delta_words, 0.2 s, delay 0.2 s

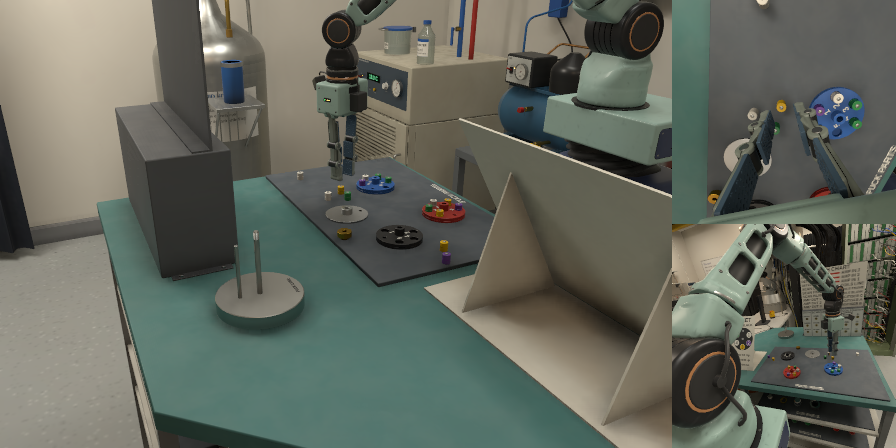R 13 402 1192, 1 100 1, 63 -1 78, 29. Base. Camera 470, 0 41 91, 100 0 0

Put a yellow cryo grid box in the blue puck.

R left 4 down 4 near 2 cw 3 tipleft 1 B500500500
